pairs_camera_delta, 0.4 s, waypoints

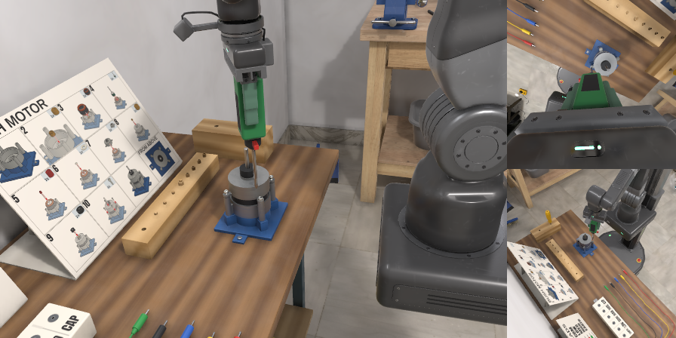R -9 -97 771, 7 85 52, -22 -50 84, 42. Camera 579, -7 -85 -52

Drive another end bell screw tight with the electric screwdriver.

position x=-54 y=-11 z=+14 rotation rx=+0.2 ry=+1.9 rz=+1.1 grip=-10
